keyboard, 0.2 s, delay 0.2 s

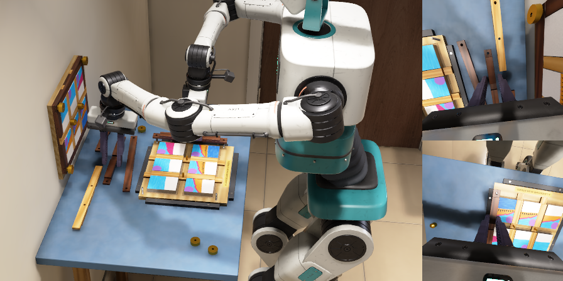R -20 1149 1549, 0 100 0, -10 0 -100, 19. L -264 1185 1465, -9 100 1, -99 -9 10, 31. Base. Camera 1207, 1 60 80, 100 -1 0

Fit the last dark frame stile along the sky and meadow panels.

R> f7 w2 x10 L> x22
